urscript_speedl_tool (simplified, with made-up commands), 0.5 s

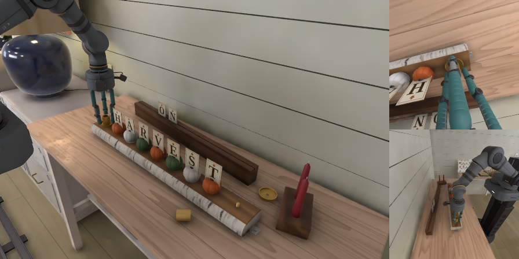R -346 497 956, 0 100 -1, -97 0 23, 44. Base. Camera 570, 1 49 87, 100 -3 0

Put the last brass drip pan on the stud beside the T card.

speedl(in_tool([0.000, 0.000, -0.064, 0.00, 0.00, 0.00]), a=5)
rq_move(165)
set_base([0.000, 0.000, 0.000])
